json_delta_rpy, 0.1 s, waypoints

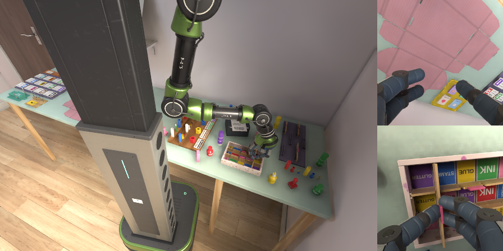R 93 -501 57, 1 18 -98, 22 96 17, 0, tips 0 -6 144, 12 7 146, -12 7 146. L 378 429 280, 17 23 -96, -28 94 17, 39, tips 0 29 145, 12 -27 146, -12 -27 146. Base. Camera -550 -319 792, 72 16 -67, 20 -98 -1

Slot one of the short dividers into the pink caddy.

{"right": {"position": {"x": -0.4, "y": 0.1, "z": -5.1}, "rotation": {"roll": 0.0, "pitch": 0.3, "yaw": -0.1}, "thumb": {"thumb_x": 0.0, "thumb_y": 27.2, "thumb_z": -18.1}, "index": {"index_x": 0.0, "index_y": -26.8, "index_z": -15.9}, "middle": {"middle_x": 0.0, "middle_y": -25.8, "middle_z": -14.9}}, "left": {"position": {"x": 0.1, "y": -0.1, "z": 0.0}, "rotation": {"roll": 0.1, "pitch": 0.0, "yaw": 0.4}, "thumb": {"thumb_x": 0.0, "thumb_y": 0.3, "thumb_z": 0.1}, "index": {"index_x": 0.0, "index_y": -0.4, "index_z": 0.1}, "middle": {"middle_x": 0.0, "middle_y": -0.4, "middle_z": 0.1}}, "base": {"forward": -0.4, "left": 0.0, "turn_left": 0.0}}
